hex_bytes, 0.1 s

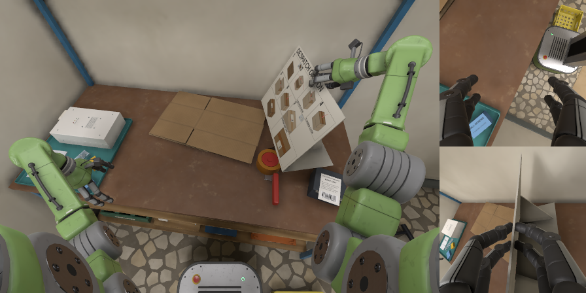R 329 446 591, -44 69 58, 89 43 16, 0, tips 18 -4 144, 18 10 144, -18 8 146, -18 -5 146. L -412 682 308, 30 95 8, 27 0 -96, 120, tips 18 68 147, 18 -67 147, -18 -67 147, -18 67 147. Base. Head 0 55. Camera 813, 0 82 57, 100 0 0

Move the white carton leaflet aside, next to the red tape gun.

87D91C7C07B4826853FFF8008008008008008008008008008008008008008008008008008000C7800800800800800800800800800800800800800800800800800
